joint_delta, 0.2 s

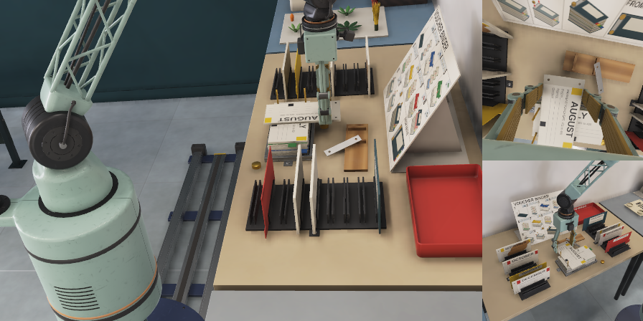R joints 58 34 112 0 34 31, 403 -592 74, 0 0 -100, -100 -2 0, 104. Torso joints 12. Camera -1107 -678 942, 81 19 -56, 13 -98 -13

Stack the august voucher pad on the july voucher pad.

R500498500500502495488
